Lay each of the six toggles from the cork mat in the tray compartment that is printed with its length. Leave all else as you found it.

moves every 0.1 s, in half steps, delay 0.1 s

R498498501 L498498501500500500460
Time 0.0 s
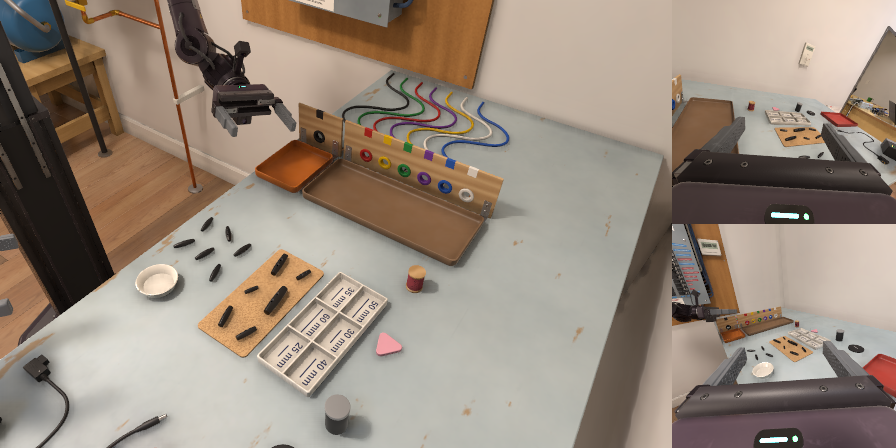C543 R400623358592508537537499407110e291551355 L471628452550507413416480450110e412551538

L500498493502502499460
L501500480504506499460
L505498463509512499500
L508498450514520496460
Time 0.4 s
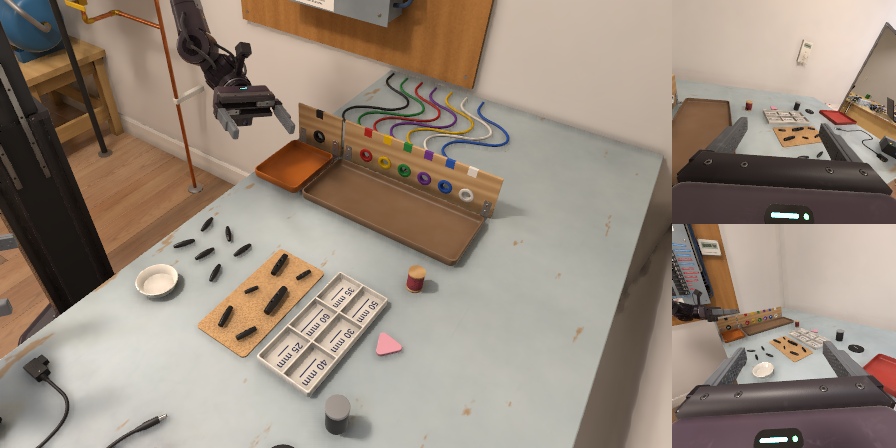C543 R400623358592508537537499407110e291551355 L471628449547509412414482452096e414551538

L508496440517524496460
L508496440519526497460
L505496442520528494472
L504494445520528494500
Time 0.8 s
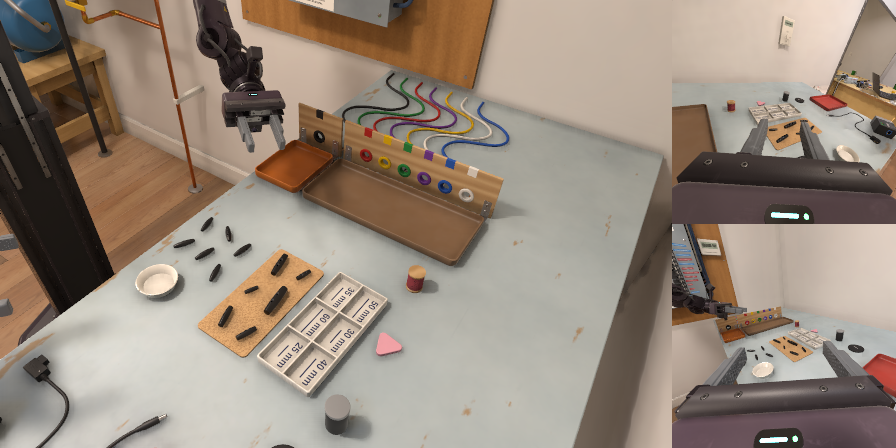C543 R400623358592508537537499407110e291551355 L473627435530520407406490467038e427548537

L504492447521528496500
L505494449521528496500
L506494451521528496500
R498500501 L504492452521528496500
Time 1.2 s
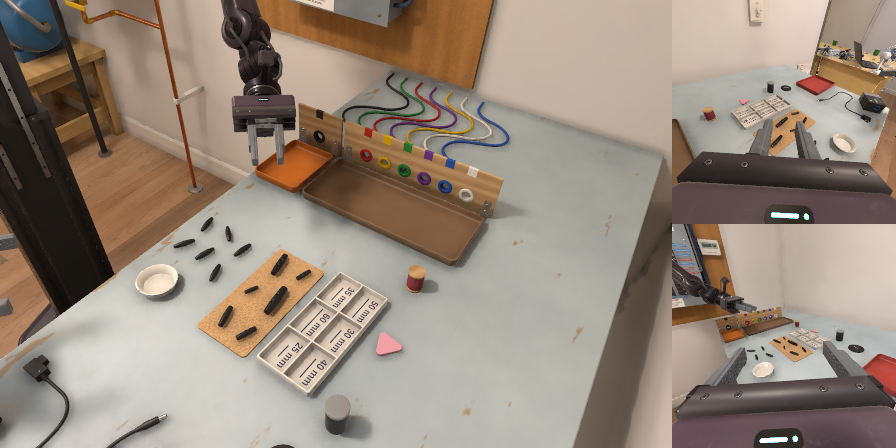C543 R400623358592508537537499407110e291551355 L475626423511534407401497487032e441543533

L504490452521528496500
L504490452521528496500
L505490449520528494500
L505488449520528494500
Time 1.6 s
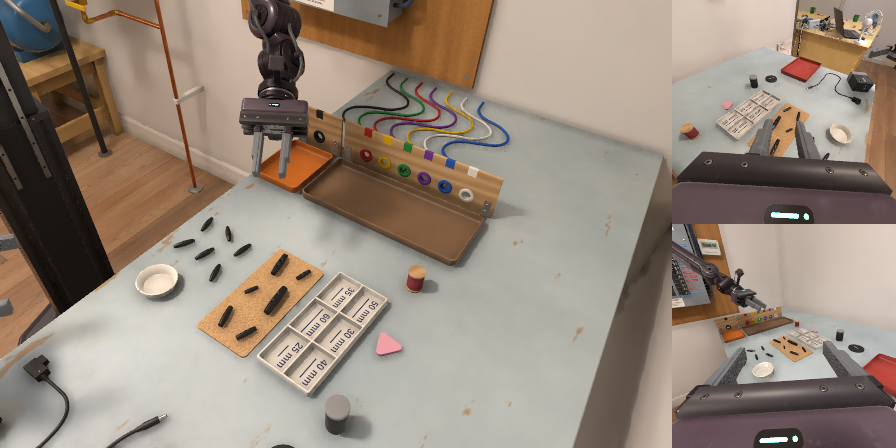C543 R400623358592508537537499407110e291551355 L476625412493549413400501509032e451541526

L504486447521528496500
L506486446521528496500
L506484443521526496500
L506480439521526496500
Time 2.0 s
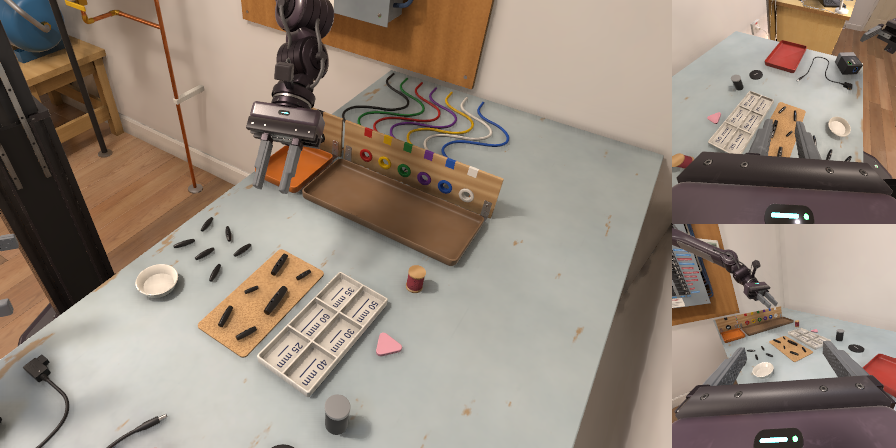C543 R400623358592508537537499407110e291551355 L478622400478562425405502530032e460543513

L504478440517522496500
L504478445512516497500
L503482457508510497500
L503484472
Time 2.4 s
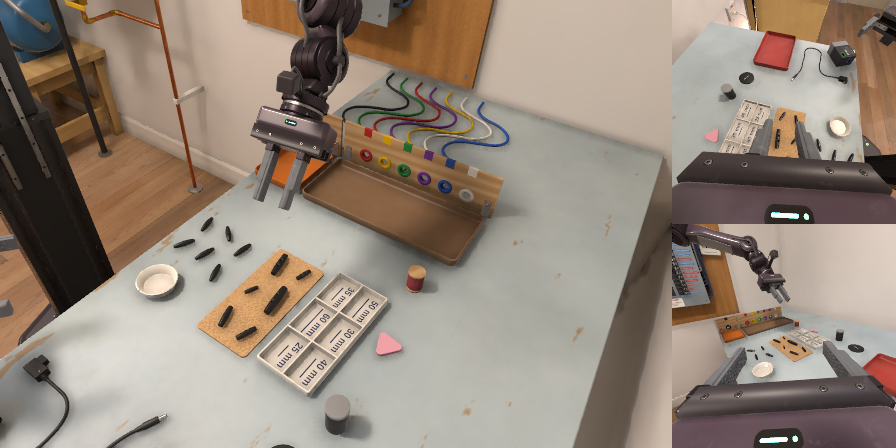C543 R400623358592508537537499407110e291551355 L480618386469570436410500544032e467544495

L501490487
L498496497
hold
hold
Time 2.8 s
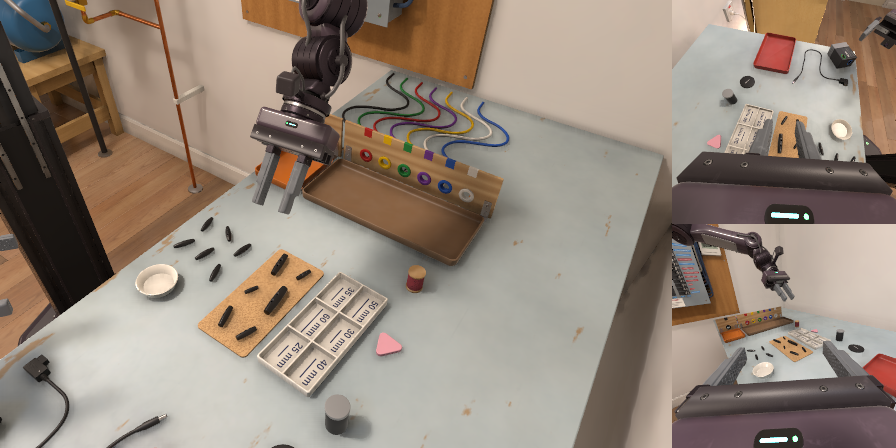C543 R400623358592508537537499407110e291551355 L480616383469571437411500545032e468544490

hold
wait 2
L498496504
hold
hold
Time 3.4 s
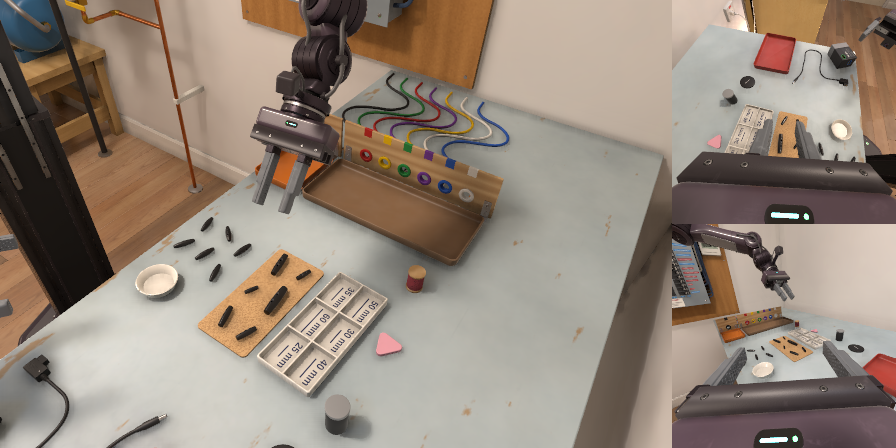C543 R400623358592508537537499407110e291551355 L480616383469571437410500545032e468544490

hold
R498498501 L498500501
L498504501
Re496506498 L498508501e498514494
Re492508495 L497512502e498522494
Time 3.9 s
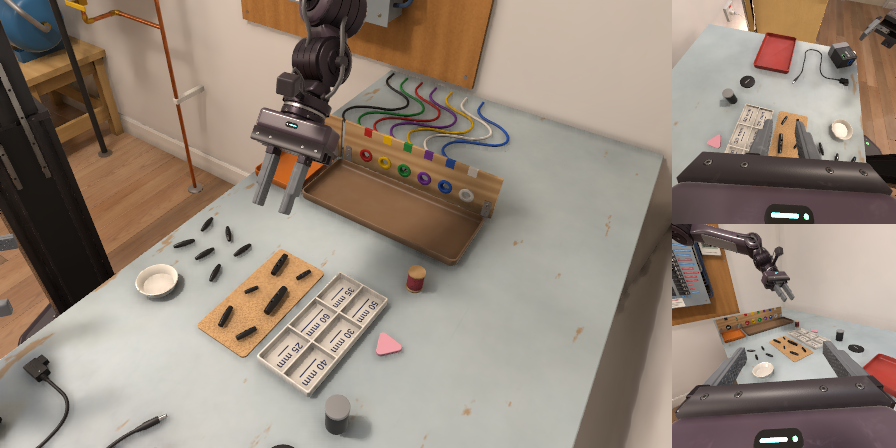C543 R400623358592508537537499407110e291551355 L480617383469571437410500545032e468544490

Re491510494 L498516504e499522496
R499496503e490510495 L499520503e501522494
Re490512495 L498526501e501528494
Re488514493 L498528501e500532493
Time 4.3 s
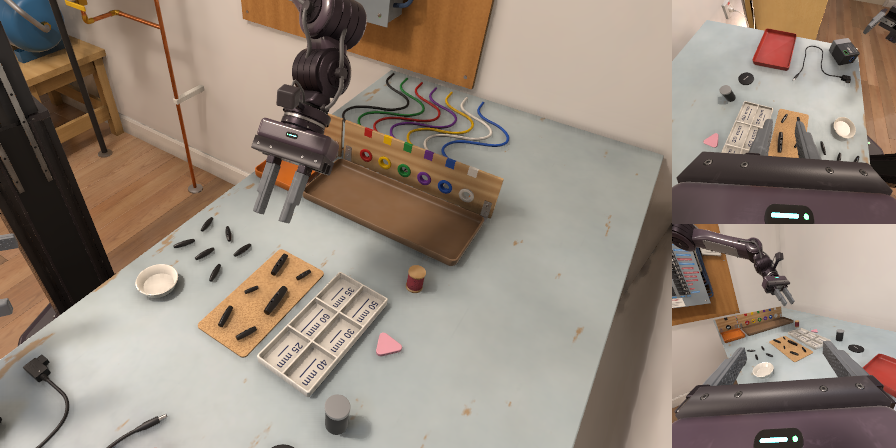C543 R400623358592508537537499407110e288553354 L480622384469571437411500545032e467549490

Re487516494 L498532501e501534494
R498496501e486516493 L498534501e501536494
Re486516493 L499536503e501540494
Re487516492 L499538503e501540494
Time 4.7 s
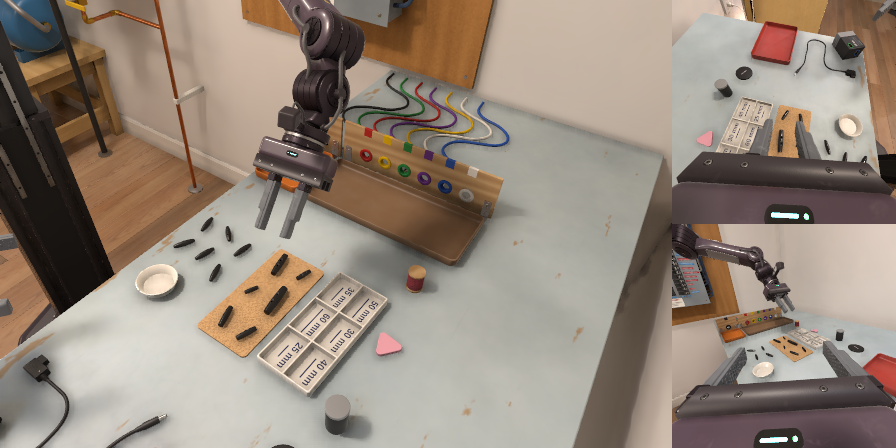C543 R400623358592508537537499407110e285556352 L480630383469571437410500545032e467556490

Re488518493 L498540501e500540493
Re488516493 L498540501e500540493
Re490516492 L499542503e500540493
Re491516494 L499542503e500540493
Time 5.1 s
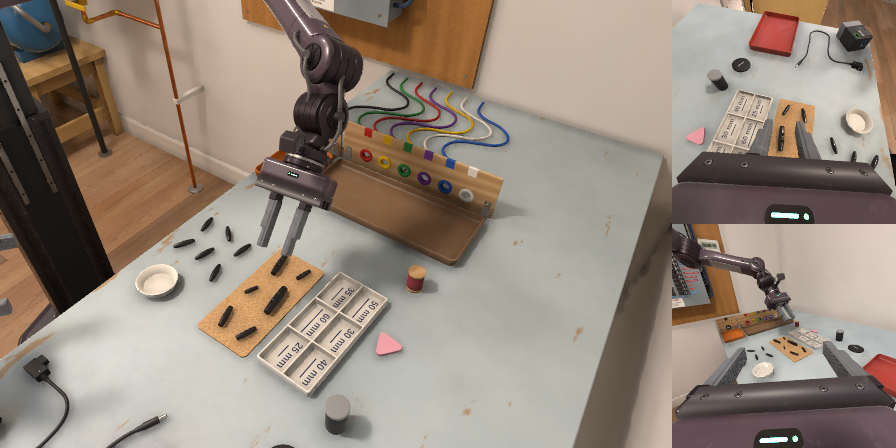C543 R400623358592508537537499407110e282559351 L480639383469571437411500545032e467565490

Re491516494 L498540501e500540493
Re491516494 L497538502e501540494
Re491516494 L497538502e501540494
Re493516493 L499534503e501540494
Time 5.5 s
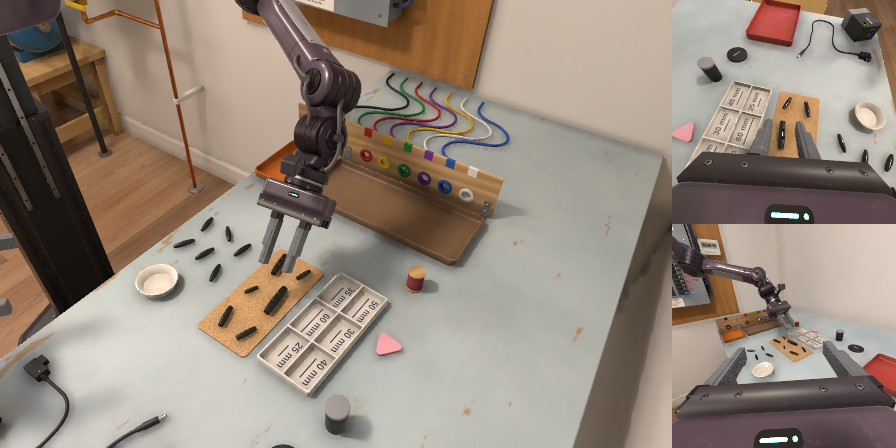C543 R400623358592508537537499407110e279562349 L480648383469571437411500545032e467574490

R498500501e494516494 L499532503e502540496
Re494516494 L499528503e502538496
Re495512496 L499526503e502532496
Re498510497 L498522501e501524494
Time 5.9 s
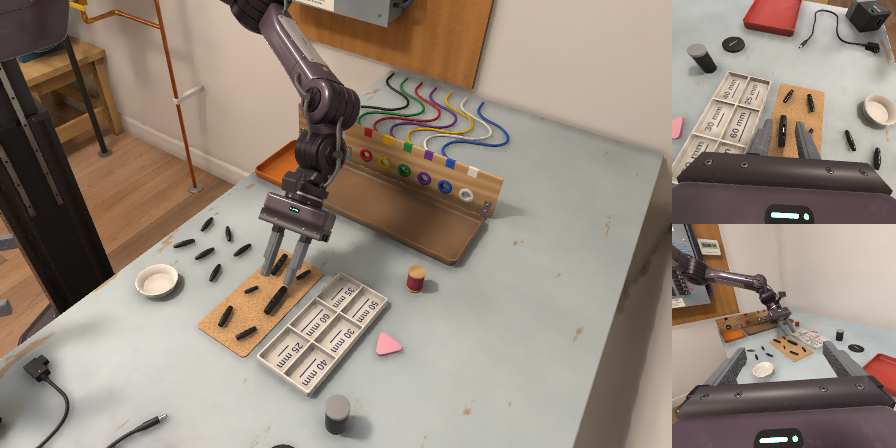C543 R400623358592508537537499407110e277564348 L480656384469571437410500545032e467583490

Re498510497 L498516501e501520494
R499500503 L498512501e501516494
R499500503 L499508503e501510494
L499504503
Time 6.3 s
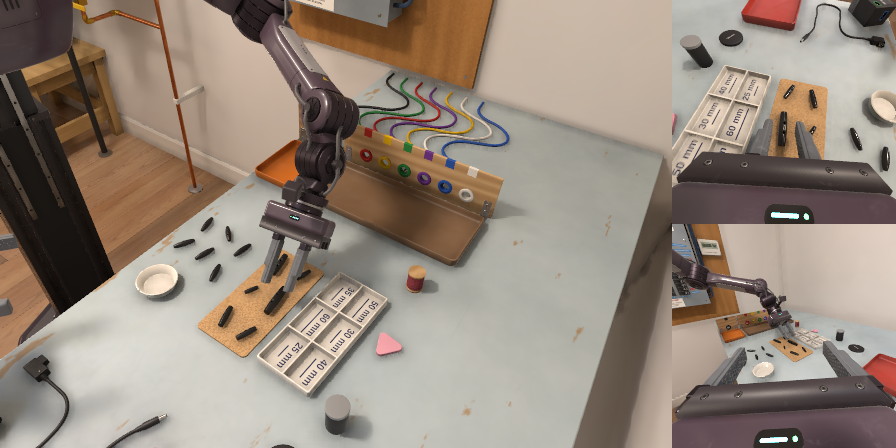C543 R400623358592508537537499407110e276566347 L480659384469571437410500545032e467587490

hold
L498500501
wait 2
L498500501
L496508493
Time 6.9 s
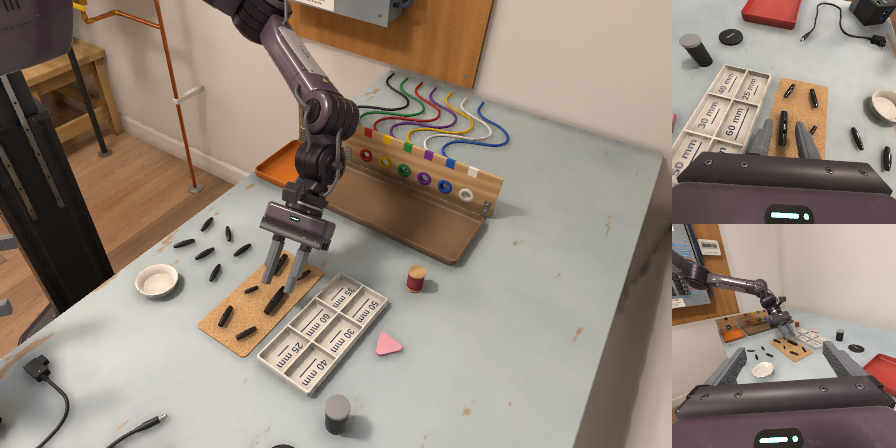C543 R400623358592508537537499407110e276566347 L480660384469571437410500545032e467588490

L492518488
L492522488
L495522492500502500468
L496516498
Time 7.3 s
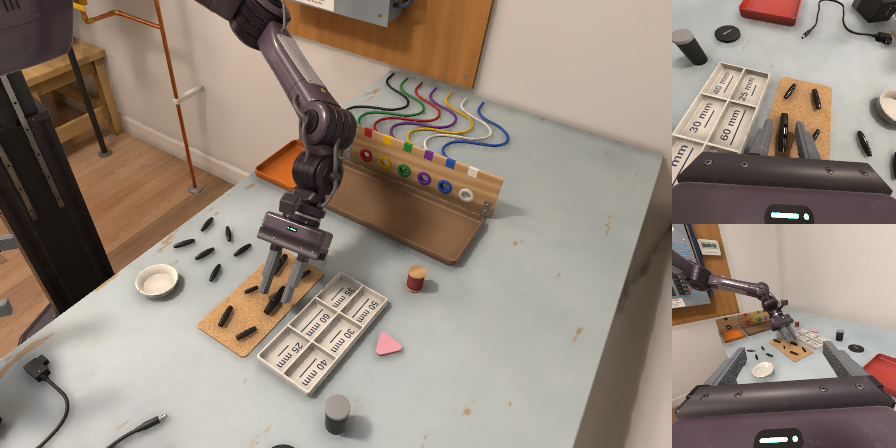C543 R400623358592508537537499407110e276566347 L479664381468571437411500545032e467589488

L498510501
hold
L498500501
hold
hold
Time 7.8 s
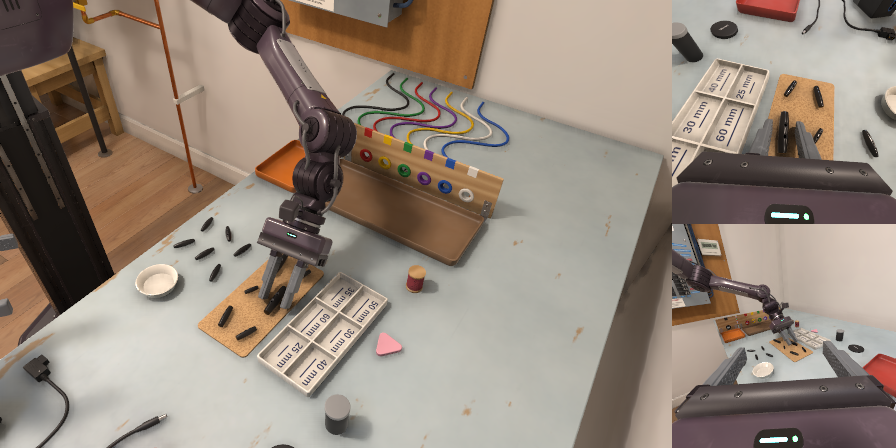C543 R400623358592508537537499407110e276566347 L478666381468571437411500545032e466590486

hold
hold
hold
hold
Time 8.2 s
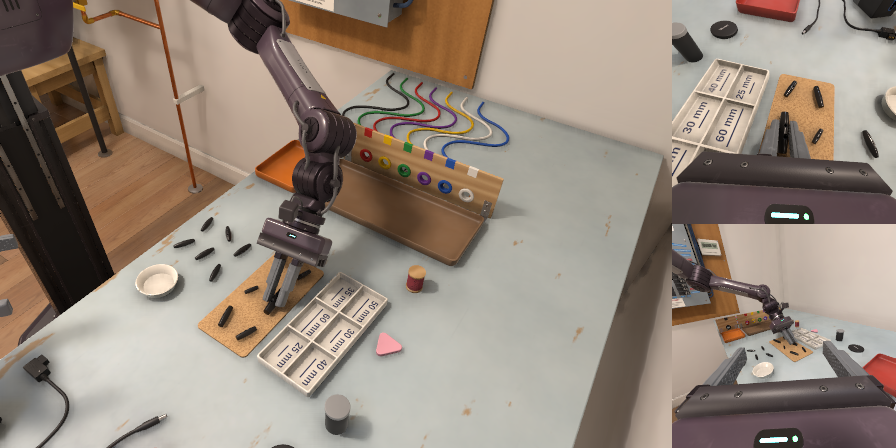C543 R400623358592508537537499407110e276566347 L478666381468571437411500545013e466590486

L501482502
L506466498
L530464488498498501500
L555470474
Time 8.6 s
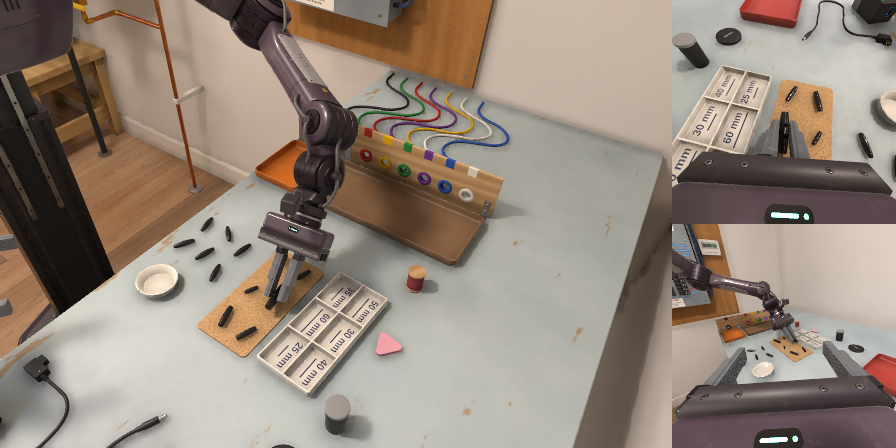C543 R400623358592508537537499407110e276566347 L480662380468571437411500545013e467589486

L563484468498500501500
L557500470498500501500
L539508479
L524506489
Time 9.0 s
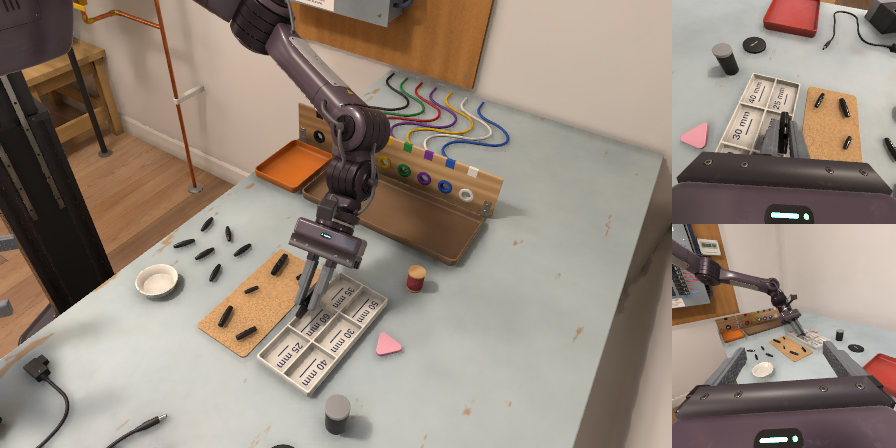C543 R400623358592508537537499407110e276566347 L493660373467569436411499545013e470585473

L509504499
L502500503
hold
hold
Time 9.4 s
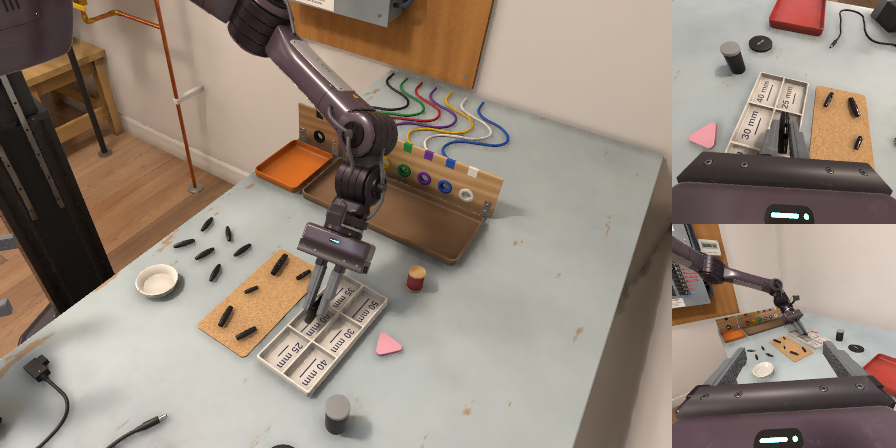C543 R400623358592508537537499407110e276566347 L496661372468570436410500545013e470583467

L493506497
L491514494
L493518497e497498488
L498516501e499496491
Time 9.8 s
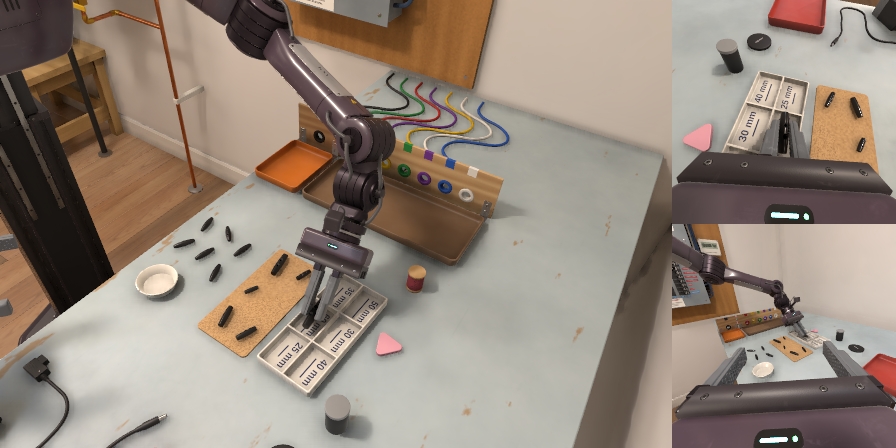C543 R400623358592508537537499407110e276566347 L495663371468570436411500545013e469584466

L499512503499498498500e501500490
L498506501499500498510e498498489
L497502502500500500506e499496491
L497500502e500496493
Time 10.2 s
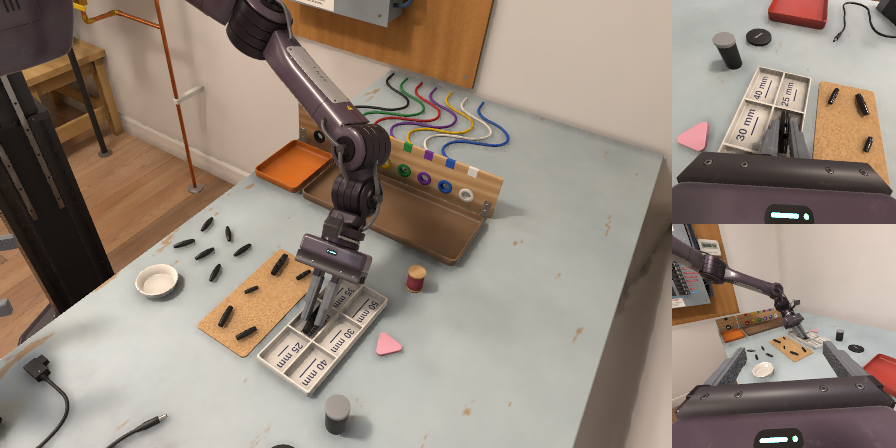C543 R400623358592508537537499407110e276566347 L495666371468570436410500545013e469583465

hold
hold
hold
hold
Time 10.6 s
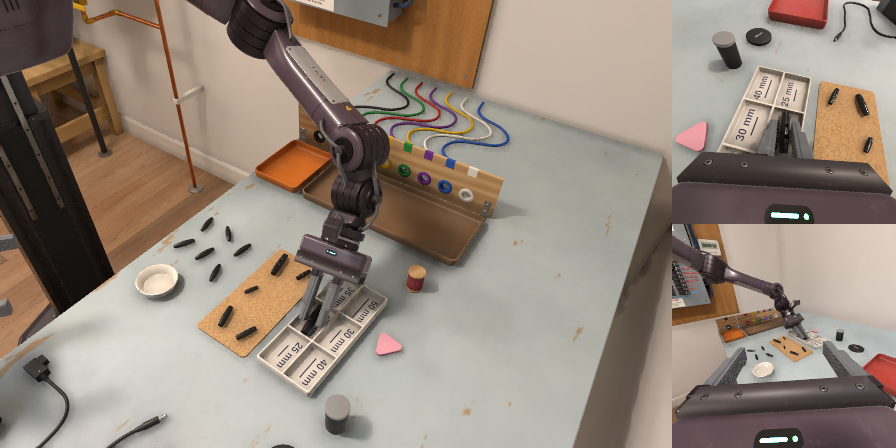C543 R400623358592508537537499407110e276566347 L495666371468570436410500544019e469583465

hold
hold
hold
L498498504
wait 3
L498496504
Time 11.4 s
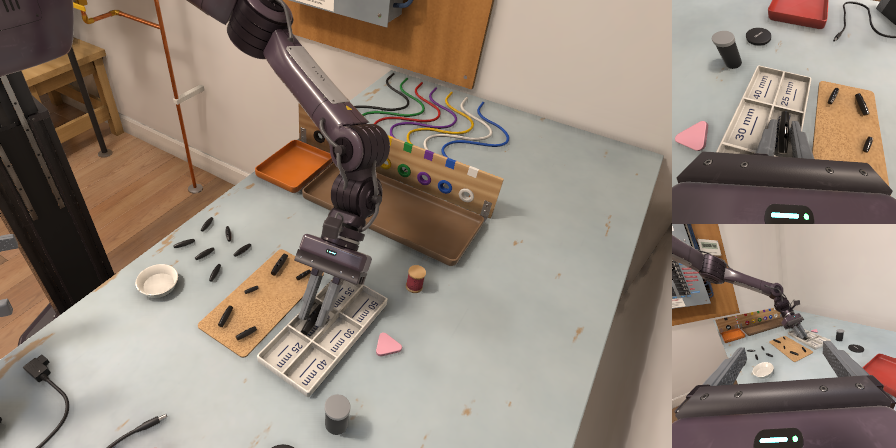C543 R400623358592508537537499407110e276566347 L494666371468570436410500544019e469583465

L498484504
L497472507500500500511
L487466528500498500500
L476464551502496499500
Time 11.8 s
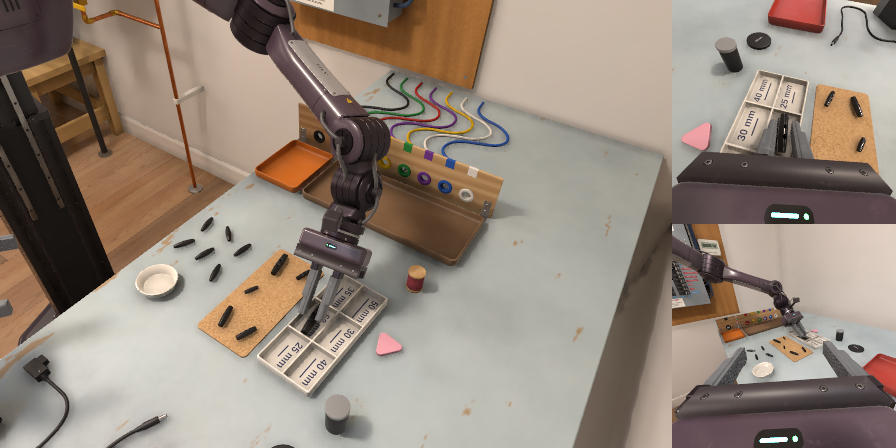C543 R400623358592508537537499407110e276566347 L494662372468570436410500544020e470582468

L467472574502496499500
L462484585502496499500
L460494586503494498500
L463500579
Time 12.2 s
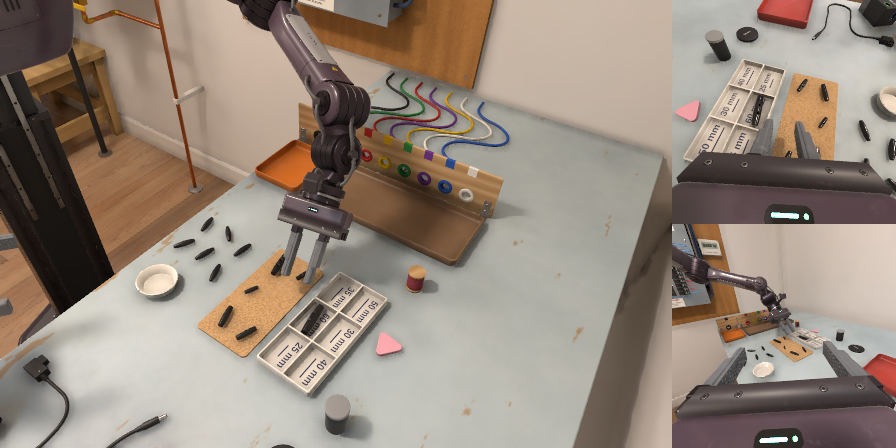C543 R400623358592508537538499407110e276566347 L487657389472572436409501540030e471581492

L467506567503496501500
L473508554
L482508535
L490508521
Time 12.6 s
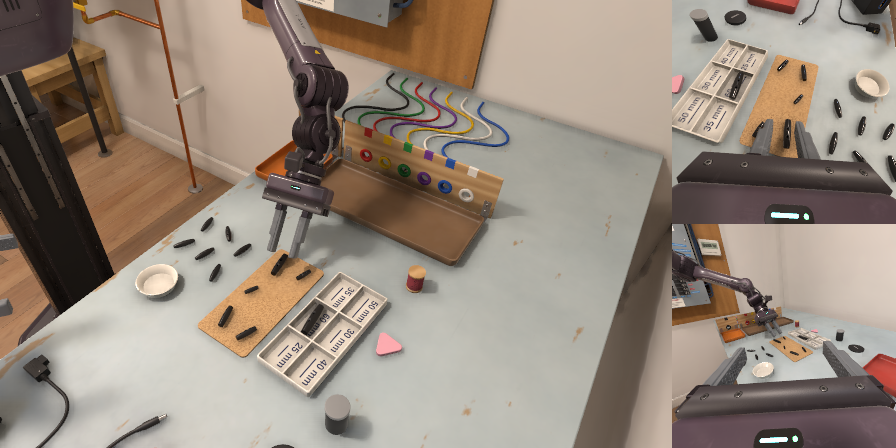C543 R400623358592508537537499407110e276566347 L480659402474573437407500538030e468578508

L495506510
hold
hold
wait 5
L496508493
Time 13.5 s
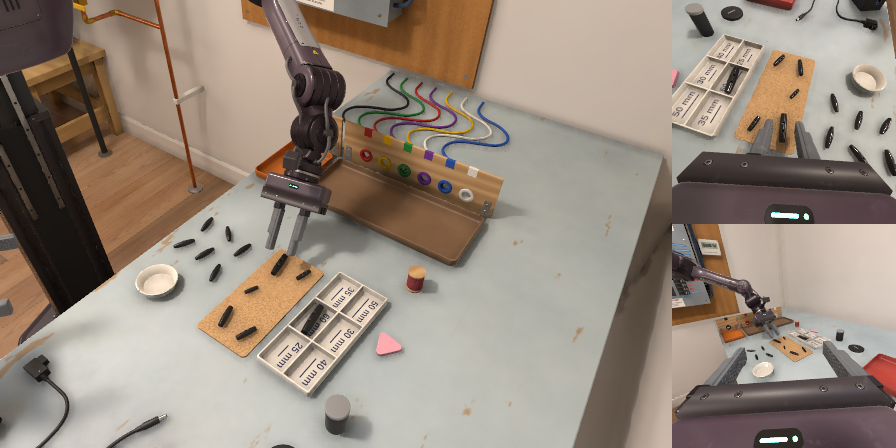C543 R400623358592508537537499407110e276566347 L480660404474573437408500538030e467577510

L494518487502500499500
L492522488
L495520492500500500470
L499516498
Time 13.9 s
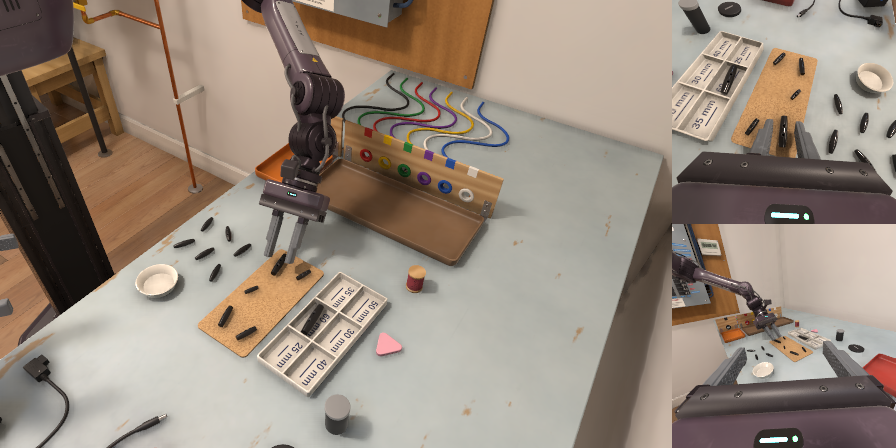C543 R400623358592508537537499407110e276566347 L479663402474573437408500538030e467579507

L498510501
L498504501
hold
hold
